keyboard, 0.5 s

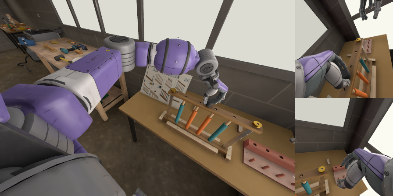R 468 290 127, -7 95 29, 97 0 23, 44, tips 15 17 124, 24 76 125, 6 76 126, -10 40 66. L 305 345 333, 0 100 0, -99 0 -13, 32, tips 16 -24 124, 24 -71 125, 6 -70 124, -10 -42 57. Base. Head 37 44. Camera 667, 0 70 72, 100 0 0

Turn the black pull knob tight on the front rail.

L> w1 q53 z3 thumb -1 2 0 middle 0 -1 1 ring 0 1 8
